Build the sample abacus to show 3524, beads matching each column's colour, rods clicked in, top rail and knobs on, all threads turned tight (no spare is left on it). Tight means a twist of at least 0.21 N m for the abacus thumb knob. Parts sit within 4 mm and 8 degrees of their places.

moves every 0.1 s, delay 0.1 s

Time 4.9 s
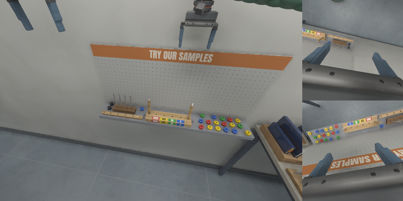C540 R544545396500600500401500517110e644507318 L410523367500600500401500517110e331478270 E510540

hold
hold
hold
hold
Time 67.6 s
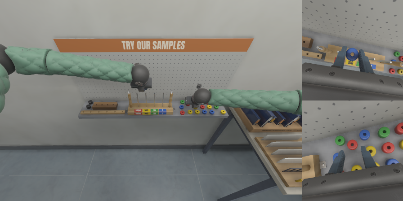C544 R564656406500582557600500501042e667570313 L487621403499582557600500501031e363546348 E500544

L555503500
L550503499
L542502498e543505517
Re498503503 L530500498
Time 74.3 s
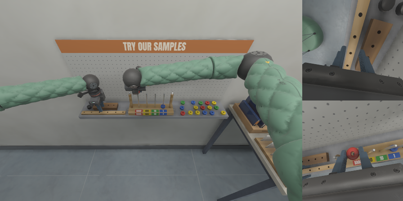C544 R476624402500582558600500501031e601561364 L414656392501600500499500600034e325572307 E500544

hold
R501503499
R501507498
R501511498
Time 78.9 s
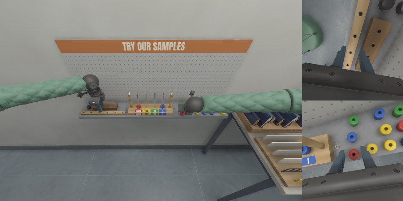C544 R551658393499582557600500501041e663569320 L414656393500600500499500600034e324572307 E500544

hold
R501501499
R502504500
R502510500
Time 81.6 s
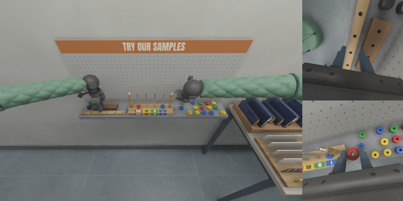C544 R544633398499582557600500501031e660557325 L414656392500600500499500600034e324572307 E500544

R473462508e477483524
R462475506e467490532
R454489504e460497537
R449499502e456505538
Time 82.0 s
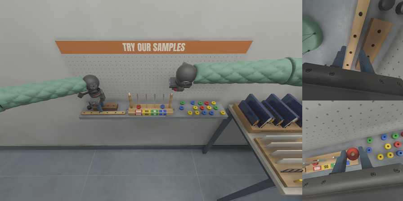C544 R535619402499582557600500501031e651550334 L414657393500600500499500600034e324573307 E500544

R447504500e451506538
R447507498e449508536
R448506498e451509532
R448507497e449511530
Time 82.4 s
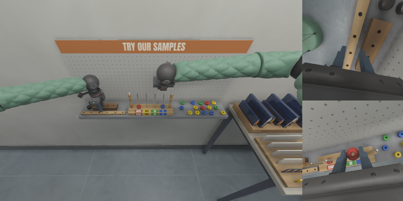C544 R511619403500582557600500501031e633550348 L414656392501600500499500600034e325572306 E500544

R448507498e448510528
R449507498e447509525
R454507498
R461504498
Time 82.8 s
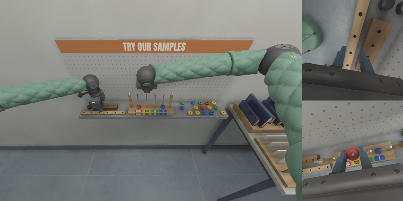C544 R489623403500582557600500501031e612553360 L414656392501600500499500600034e325572307 E500544

R475502499
R486501498
R494500498
hold
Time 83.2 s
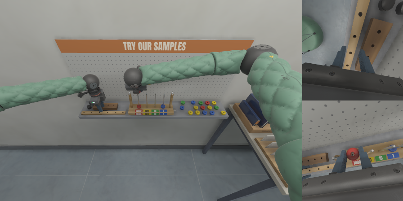C544 R477624402500582557600500501031e601555364 L415656392501600500499500600034e325572307 E500544

hold
hold
hold
hold
hold
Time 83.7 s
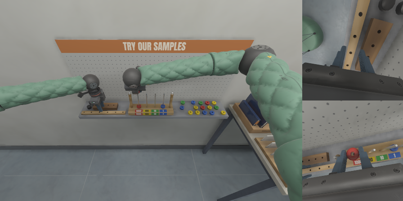C544 R476624402499582557600500501031e600556364 L414656392501600500499500600034e325572307 E500544

hold
R502503499
R502509499
R502515499e495511501
R501520499e495513501
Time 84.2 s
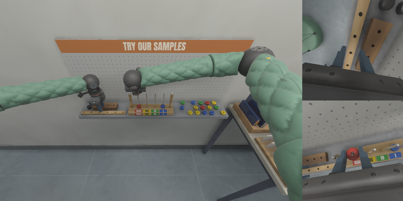C544 R476627402499582557600500501031e600557364 L415656392501600500499500600034e325572307 E500544

R501532499e493520501
R501544499e491528501
R501547499e491531500
R501542499e493529499
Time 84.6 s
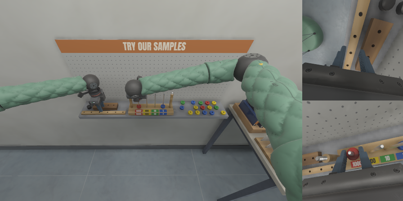C544 R476640403500582557600500501031e598563364 L415656392501600500499500600034e325572307 E500544

R501530499e493522499
R501519498501500500510e493515500
R501506499
hold
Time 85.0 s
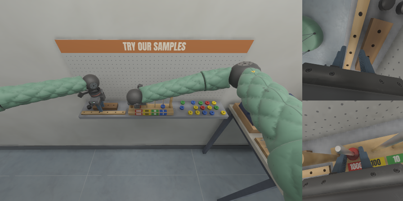C544 R476654402500582558600500501033e597572364 L415656392501600500499500600034e325572307 E500544

R501499499
R501498497
R501494491
R501490484
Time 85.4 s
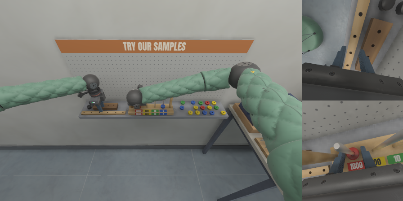C544 R476654402500582558600500501041e597572364 L415656392501600500499500600034e325572307 E500544

R504485475
R511483471
R527488479e524494493
R544494490e539492487
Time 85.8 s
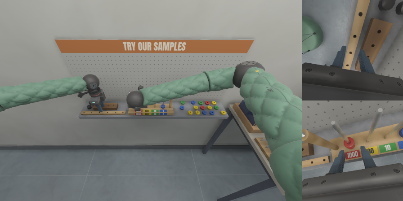C544 R479649392499582558600500501041e600571363 L415656392501600500499500600034e325572307 E500544

R555498498e546492482
R558498499e550493478
R557498499e550495475
R557499499e550495472
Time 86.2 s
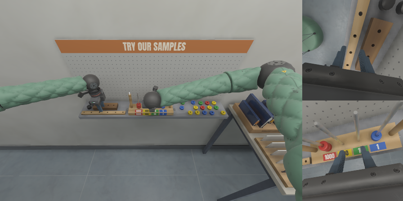C544 R501648391499582558600500501041e619567356 L414656392500600500499500600034e325572307 E500544

R559499500e550493469
R559499500e550493466
R560500500e546495464
R559502503e544495463
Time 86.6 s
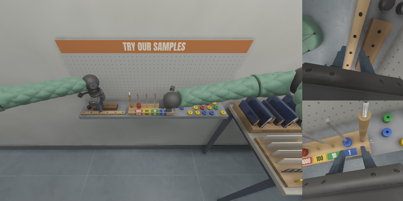C544 R525648392499582558600500501041e641564342 L414656392501600500499500600034e325572307 E500544

R554506511e534497468
R549512520e526500474
R539518526e514503485
R528519528e504505495
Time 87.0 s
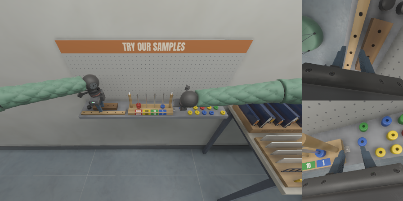C544 R544651397499582558600500501041e657562328 L414656393500600500499500600034e324572307 E500544

R517513522
R510508514
R504502506
hold
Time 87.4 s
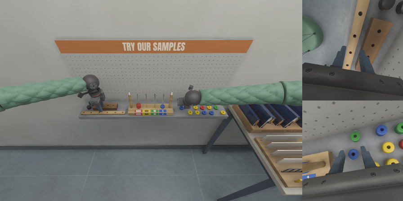C544 R553658406500582557600500501041e659564325 L414656392500600500499500600034e324572307 E500544

hold
hold
hold
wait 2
R500499499
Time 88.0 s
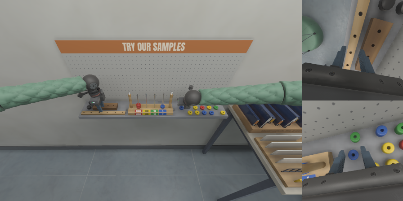C544 R553658406500582558600500501041e659564325 L414656392501600500499500600034e324572307 E500544

hold
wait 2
R500507499
R500516499
R500519499e493510507
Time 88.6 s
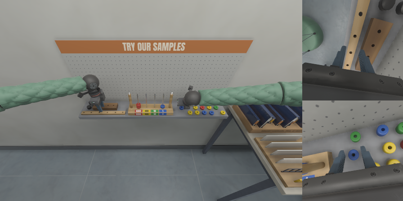C544 R553661407500582558600500501041e658565326 L414656392501600500499500600034e324572307 E500544

R501516499
R500508499
hold
hold
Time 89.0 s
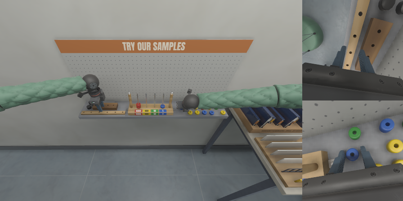C544 R552666406500582558600500501041e657568327 L414656392501600500499500600034e324572307 E500544

R501499498500500500485
hold
R501499499
hold
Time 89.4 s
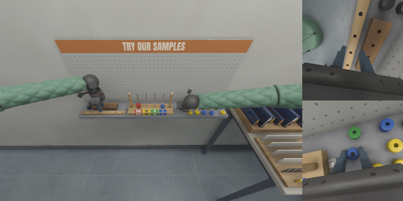C544 R552666406500582558600500501031e657568327 L414656392501600500499500600034e324572307 E500544

R501497499
R501490499500500500493
R500480499
R496466498e499485503
R492454497e499477504
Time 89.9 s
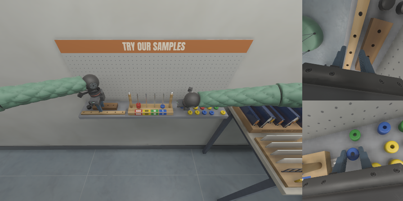C544 R552661406500582558600500501031e658566326 L414656392500600500499500600034e324572307 E500544

R488446497e496476506
R484444496e494475508
R481445495e492477510
R481445496e490476510 Le504499506
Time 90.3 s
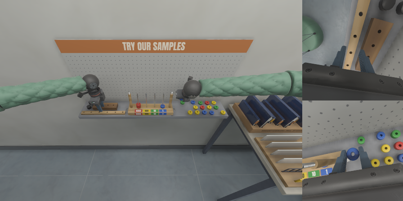C544 R547639405500582558600500501031e658556327 L414656392501600500499500600034e324572307 E500544

R479449496e489476512
R475454496e484479516
R463467496e473486526
R454488497e464496534
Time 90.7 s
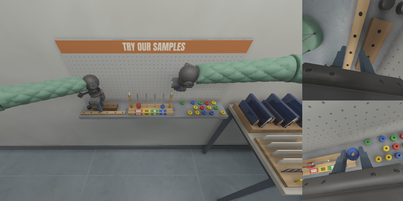C544 R536619404500582558600500501031e654546331 L414656392500600500499500600034e324572307 E500544

R455506498e460506535
R463516498e465511529
R477518498
R488512498
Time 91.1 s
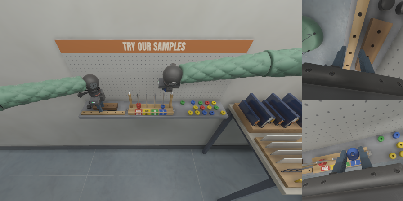C544 R519622403500582557600499501031e640545343 L414656392501600500499500600034e325571307 E500544

R496504498
hold
hold
R501499499
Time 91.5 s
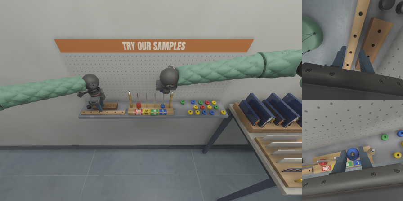C544 R517624403500582558600500501031e637547345 L414655392500600500499500600034e324571307 E500544

hold
hold
hold
R502498498
hold
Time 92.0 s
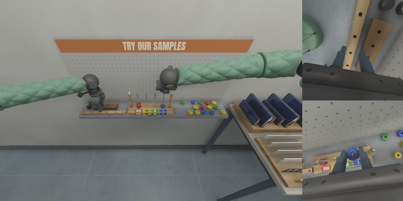C544 R517624403500582558600500501031e637547345 L414656392501600500499500600034e324571307 E500544

R502499499
hold
hold
R501503499
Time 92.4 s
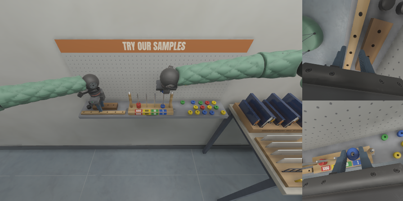C544 R517624403500582558600500501031e637547345 L414656392501600500499500600034e324571307 E500544

R501509499
R501515499
R501520499e496512504
R501533499e493519505 Le504499506
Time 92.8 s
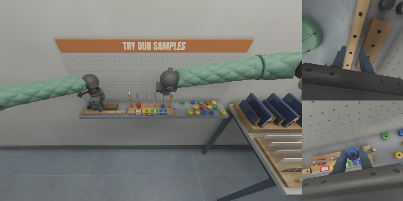C544 R518627403500582557600500501031e637550346 L414656392501600500499500600034e324571307 E500544

R501544499e491526506
R501550499e490531506
R501541499e492527504
R501531499e493522503
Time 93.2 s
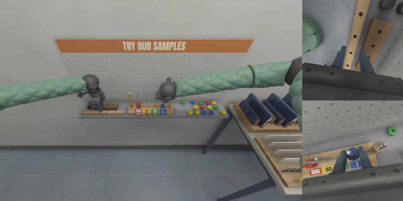C544 R517645403500582557600500501031e635558347 L414656392501600500499500600034e325571307 E500544

R501518498500500501510e495514502
R501508498
hold
hold
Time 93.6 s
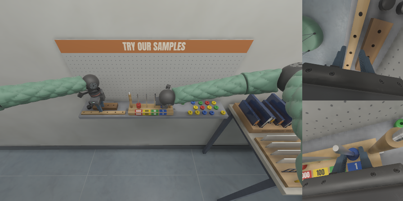C544 R517655403499582557600500501031e634565347 L414656392501600500499500600034e325571307 E500544

hold
R501495493
R501491485
R503486476
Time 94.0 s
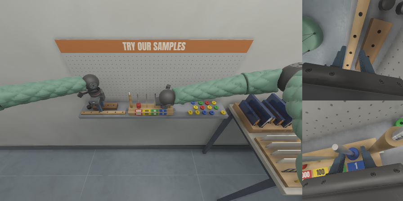C544 R517654402499582557600500501041e634565347 L414656392501600500499500600034e324571307 E500544

R508484471e509494494
R522487478e517493487
R536493488e529494478
R549499498e537495470
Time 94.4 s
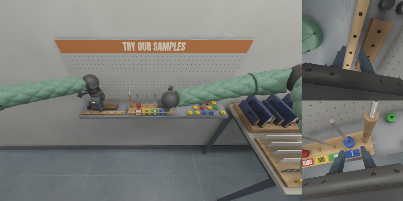C544 R519649393499582557600501501041e640562343 L414656392501600500499500600034e325571307 E500544

R553501506e537493468
R549505517
R543509528
R534513537e508501492
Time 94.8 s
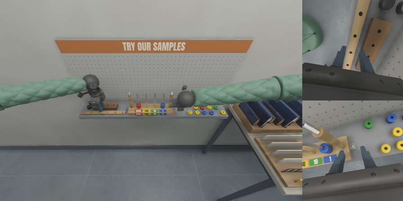C544 R541650396499582557600501501041e655560330 L414656392500600500499500600034e324571307 E500544

R526513541e498500502 L500499499
R520512540e493503507
R518511534e493505507
R512507523e493505507
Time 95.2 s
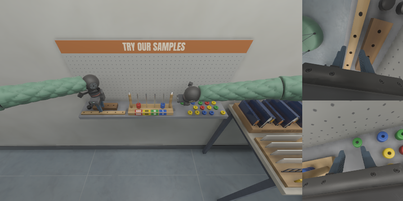C544 R552655410499582557600501501041e657560328 L414656392500600500499500600034e324571307 E500544

R508503514e493502507
R504500505e494501506
Re495501505
hold
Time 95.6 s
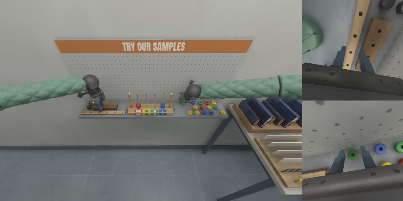C544 R557658419499582557600501501041e656560328 L414656392500600500499500600034e324571307 E500544

hold
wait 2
R499498499
hold
hold
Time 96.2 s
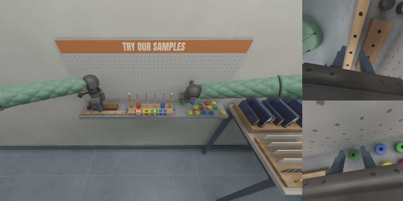C544 R557658419499582557600500501041e656560329 L414656392501600500499500600034e324571307 E500544

hold
R500508498
R500517498
R500519499
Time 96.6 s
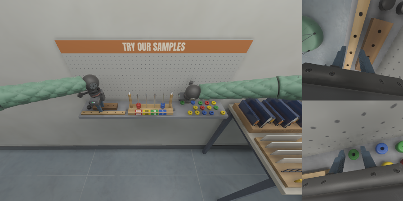C544 R556661419499582557600501501041e656561329 L414656392501600500499500600034e324571307 E500544

R500515500500500499500
R501509499
hold
hold
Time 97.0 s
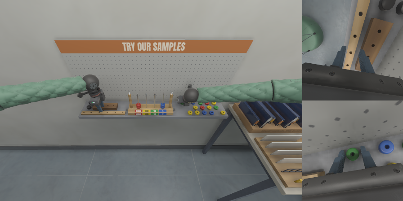C544 R556667419500582557600500501041e654565330 L414656392501600500499500600034e324571307 E500544

R501498498500500500485
hold
hold
R500499500
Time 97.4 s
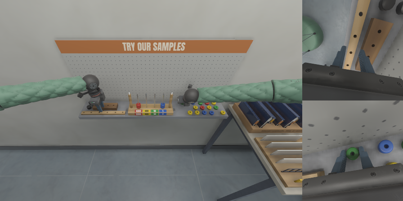C544 R556667419500582557600500501031e654565330 L414656392501600500499500600034e324571307 E500544

R500498499
R500490499
R500480498500500500493e498490503
R496466495e500483502 Le504505505
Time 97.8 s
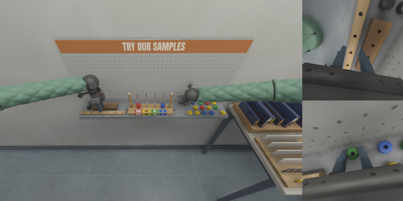C544 R556665419500582557600500501031e655565330 L414656392501600500499500600034e324571307 E500544

R491455491e501479501
R484449486e498480503
R479449482e497480505
R477451480500500500500e494480506 Le504503506
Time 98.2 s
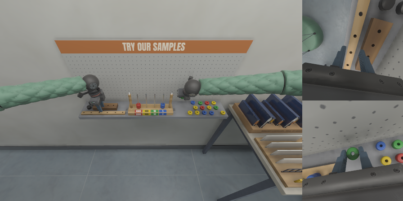C544 R551646415500582557600500501031e656556329 L414656392500600500499500600034e324572307 E500544

R476450481e492479508
R474451481e490479510 Le504504505
R471457481e485481514
R461470484e476488523
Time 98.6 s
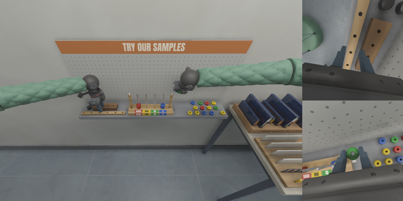C544 R541626407500582557600500501031e655547330 L414656392501600500499500600034e324571307 E500544

R452483489e463494533
R446499493e454501539
R446506496e451506538
R449509498e454509534
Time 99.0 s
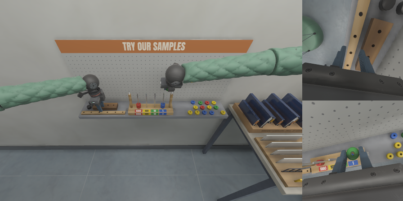C544 R524620403500582557600500501031e642543342 L414656392501600500499500600034e324572307 E500544

R458508498e460511527
R471505498e470508519
R482502497e481506512
R493501498e491506506
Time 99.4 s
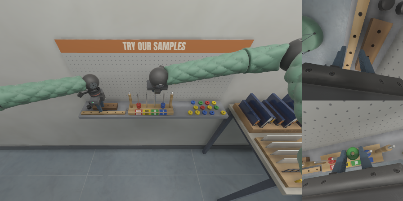C544 R505624403500582557600499501031e626545352 L414656392501600500499500600034e325572306 E500544

Re496505503
hold
R501499499
hold
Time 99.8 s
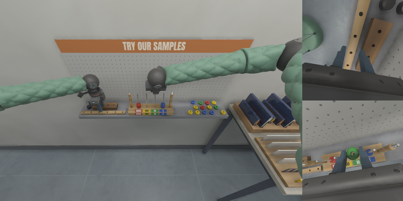C544 R503624403500582557600500501031e624545354 L414656392501600500499500600034e325572307 E500544

hold
hold
R502498499
hold
hold
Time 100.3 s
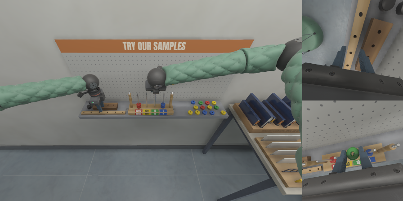C544 R503624403500582557600500501031e624545354 L414656392501600500499500600034e325572307 E500544

hold
R502500498
R502503497
R502506498
R501510499
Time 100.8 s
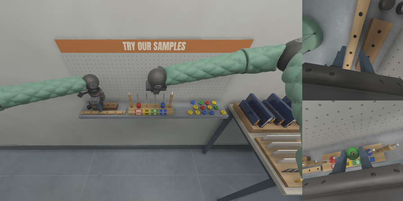C544 R504625402500582557600500501031e624546353 L414656392501600500499500600034e325572307 E500544

R501519499e494512504
R501529499e494518504 Le504503505
R501541499e492526504 Le504504505
R501549498e490532505
